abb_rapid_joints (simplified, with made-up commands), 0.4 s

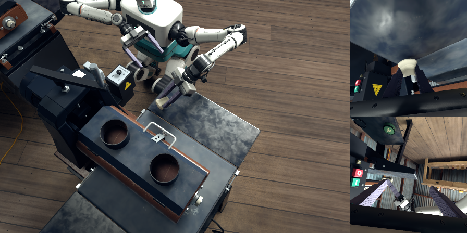R joints 112 21 -83 127 -122 33 -118, 304 200 886, 20 93 -31, -98 20 0, 128. L joints 19 119 -3 100 138 -60 -25, 469 403 885, 61 -35 -71, 49 87 0, 35. Torso joints 26. Camera 919 786 1914, -36 -26 -90, -58 81 0
T_ROB_R: MoveAbsJ [112.1,20.6,-83.3,126.7,-122.0,33.2,-118.0], v10, fine, tool0;
T_ROB_R: g_MoveTo 128.0;
T_ROB_L: MoveAbsJ [19.4,118.9,-3.0,99.9,138.4,-60.5,-25.2], v10, fine, tool0;
T_ROB_L: g_MoveTo 35.1;
Set_torso [26.4];

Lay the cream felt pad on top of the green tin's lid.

T_ROB_L: MoveAbsJ [33.8,120.1,-12.9,99.4,140.4,-71.6,-30.3], v200, fine, tool0;
T_ROB_L: g_MoveTo 32.6;
